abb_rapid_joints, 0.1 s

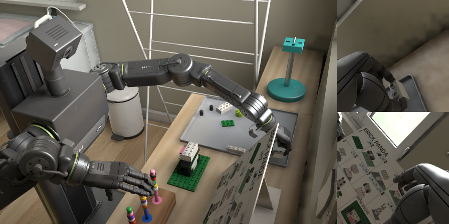R joints 147 78 -111 115 101 -62 17, 470 -281 286, 31 14 -94, 85 40 34, 81, tips 13 -10 103, 18 89 104, 3 90 105, -11 90 102, -24 88 86. L joints 101 19 -115 47 87 -52 44, 741 191 42, 0 0 -100, -99 -17 0, 15, tips 13 -20 104, 13 -59 106, 5 -37 57, -9 -34 51, -18 -33 46. Torso joints 506. Base. Camera 771 -652 854, -36 70 -61, 91 40 -8
T_ROB_R: MoveAbsJ [147.4,77.8,-110.8,115.1,101.1,-61.6,16.9], vmax, fine, tool0;
T_ROB_R: g_MoveTo 80.6;
T_ROB_R: Set_thumb [12.5,-10.4,103.3];
T_ROB_R: Set_index [17.7,89.0,104.3];
T_ROB_R: Set_middle [3.3,89.6,105.3];
T_ROB_R: Set_ring [-10.5,89.9,102.2];
T_ROB_R: Set_little [-23.7,87.8,85.8];
T_ROB_L: MoveAbsJ [101.0,18.8,-115.2,47.1,87.4,-52.5,44.4], vmax, fine, tool0;
T_ROB_L: g_MoveTo 15.4;
T_ROB_L: Set_thumb [12.9,-19.7,104.4];
T_ROB_L: Set_index [12.8,-58.9,105.5];
T_ROB_L: Set_middle [5.3,-36.6,56.6];
T_ROB_L: Set_ring [-8.5,-33.6,50.9];
T_ROB_L: Set_little [-17.7,-33.3,46.0];
Set_torso [506.0];
Set_base [0.0,0.0,0.0];

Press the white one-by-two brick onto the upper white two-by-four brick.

T_ROB_L: MoveAbsJ [102.0,18.6,-114.3,46.5,87.9,-53.9,43.3], vmax, fine, tool0;
T_ROB_L: g_MoveTo 0.9;
T_ROB_L: Set_thumb [13.8,-33.0,101.6];
T_ROB_L: Set_index [14.2,-45.8,102.5];
T_ROB_L: Set_middle [5.3,-36.6,54.9];
T_ROB_L: Set_ring [-8.6,-33.6,49.8];
T_ROB_L: Set_little [-17.6,-33.4,44.3];
Set_base [-0.2,0.1,0.0];
